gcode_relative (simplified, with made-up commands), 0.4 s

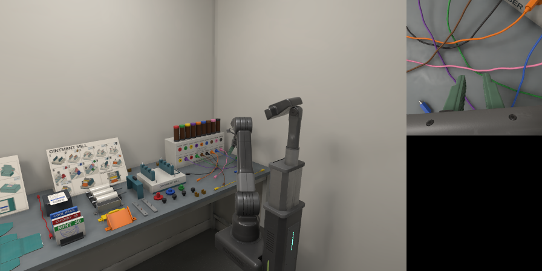R 574 -354 105, 32 32 -89, 71 -71 0, 24. Base. Camera -720 867 732, 77 -58 -27, -60 -80 -1

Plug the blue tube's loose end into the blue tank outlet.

G91 G1 X-59.6 Y14.5 Z-11.2 A-0.1 B-0.3 C16.0 S24.2
